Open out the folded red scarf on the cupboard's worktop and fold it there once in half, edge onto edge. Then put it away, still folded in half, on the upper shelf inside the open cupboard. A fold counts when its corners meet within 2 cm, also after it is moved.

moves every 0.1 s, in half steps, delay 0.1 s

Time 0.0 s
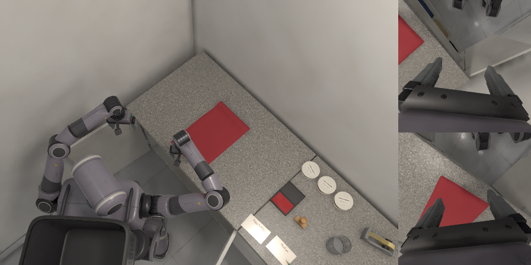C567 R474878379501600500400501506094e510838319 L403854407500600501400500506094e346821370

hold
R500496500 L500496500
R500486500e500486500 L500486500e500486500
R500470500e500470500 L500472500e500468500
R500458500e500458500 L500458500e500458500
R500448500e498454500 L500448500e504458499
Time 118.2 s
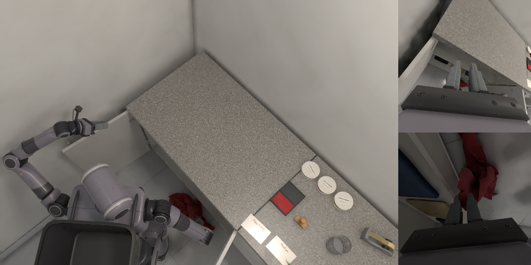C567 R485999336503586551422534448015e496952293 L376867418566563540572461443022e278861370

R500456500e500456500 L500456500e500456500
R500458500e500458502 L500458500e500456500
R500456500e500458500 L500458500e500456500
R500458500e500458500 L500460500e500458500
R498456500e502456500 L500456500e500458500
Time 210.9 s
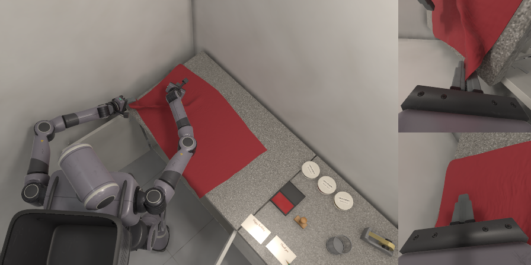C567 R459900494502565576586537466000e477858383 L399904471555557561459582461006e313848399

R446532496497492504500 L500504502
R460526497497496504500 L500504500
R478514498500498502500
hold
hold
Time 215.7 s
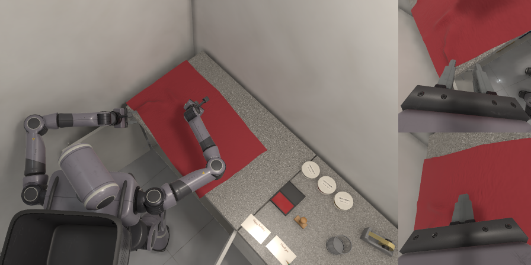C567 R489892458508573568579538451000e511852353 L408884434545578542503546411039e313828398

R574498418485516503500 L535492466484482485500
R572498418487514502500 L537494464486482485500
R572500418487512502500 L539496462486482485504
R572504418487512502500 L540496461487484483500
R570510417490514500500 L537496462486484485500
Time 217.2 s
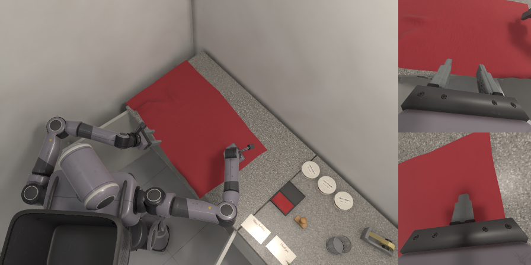C567 R544905392526589539554520418000e519839302 L439881405559571539554502416055e336836397

R518512477 L512500490497496495500
L505500497
R500500500
hold
R500500500
R500502500
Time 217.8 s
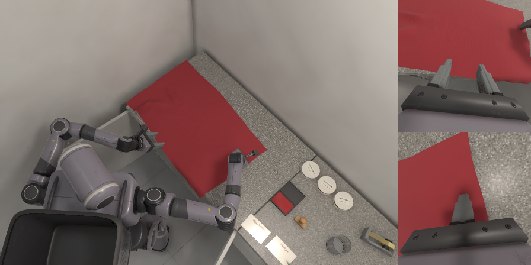C567 R549908387527589536552518416000e518838300 L441881402560569540557497418055e339837397

hold
R500504500
hold
hold
R500506500
hold
R500506500500500502500
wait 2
R502504502500500500500
R518504513501498494500
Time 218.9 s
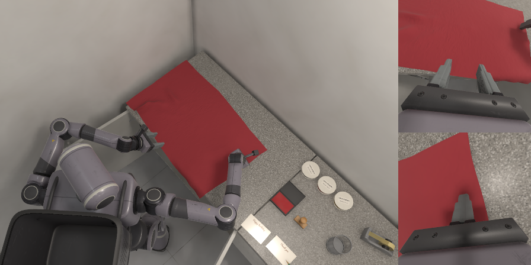C567 R549908387527589536552518416000e518838300 L441881402560569540557497418055e338837397

R534504525502494490500
R543504530502492488500
R543504530503492486500
R545504531503494486500
R542504528502494488500
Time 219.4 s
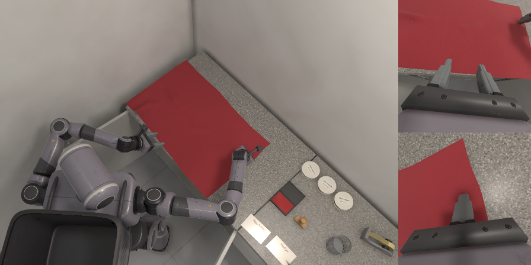C567 R558908393533586539558514420000e519840305 L441881402560569540557497418055e338837397

R527504519501496492500
hold
hold
R502504500
hold
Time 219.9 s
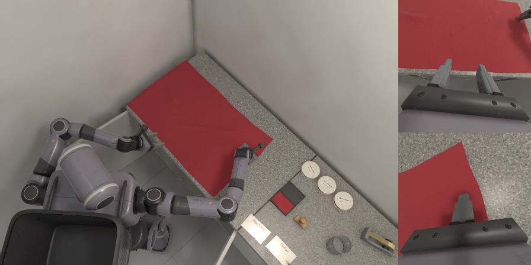C567 R562907396536584541560512421000e520841308 L441881402560569540557497418055e338837397

R500498500500500500510
R495470507500500500506
R489434518500500500514
R479420539502498498500
R469430559504496499514
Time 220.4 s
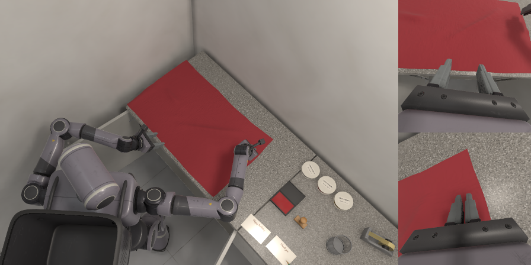C567 R561898399537584541560512421010e520841308 L441881402560569540557497418055e338837397

R464446577507494497500
R464456583507494497531
R462464587507494495500
R461470588507496495508
R461474590507496495500
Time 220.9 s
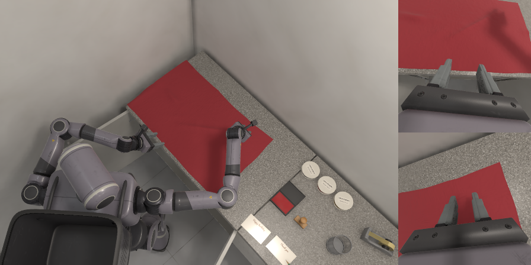C567 R550884422537580548565515425041e520845325 L441881402560569540557497418055e338837397

R459476590505496495504
R457478590503496492500
R457480588501496492504e475504581
R457482588501496492500e469498582
R457484588501496492504e462498583
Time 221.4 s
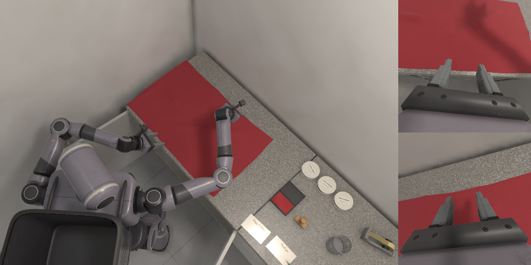C567 R540879444539577551568513428049e516847342 L441881402560569540557497418055e338837397

R457488588501498494500e454498583
R458490586499498494503
R462492576499498492500
R468496563499498492500
R481498539
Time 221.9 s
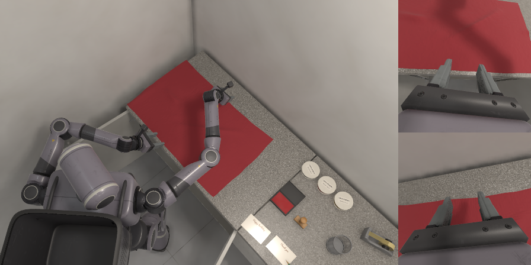C567 R529876466543574552570508429056e503846365 L441881402560569540557497418055e339837397

hold
hold
hold
R499536516502500490500 L511526506502496500500
R497572530503500482500 L522554512504492501500
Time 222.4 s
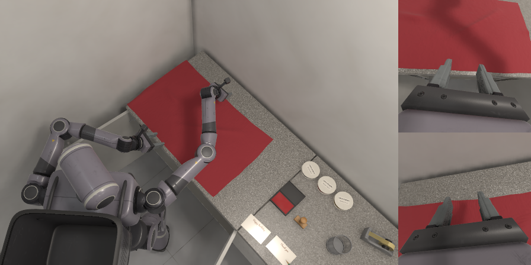C567 R527876470544573552571507430056e498846370 L442881403560569540558498418055e338837397

R496590532503500482500 L526570515504492501500
R499584526504500487500 L521570516504494499500
R499576518 L516566511502496498500
R499566514501500496500 L512560510
R502556511 L509552508
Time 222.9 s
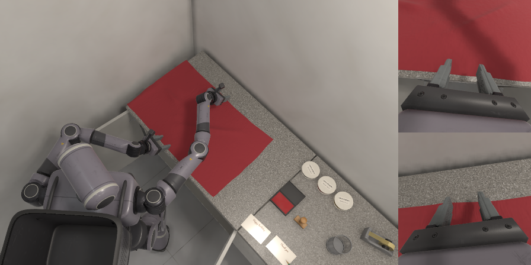C567 R527898477553566553571500430056e490855376 L447899406558568545562500422055e346848395

R501544506 L505542505e507520495
R500524502 L504524503
L502508500
hold
hold
hold
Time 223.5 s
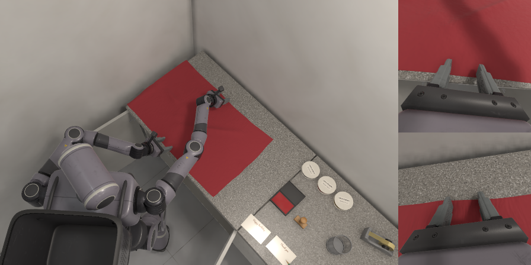C567 R527905478553566553571500430056e485859379 L449907407558568545562500421055e348853394

hold
hold
R502498500
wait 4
R500506500 L500506500
R500512500 L500510500
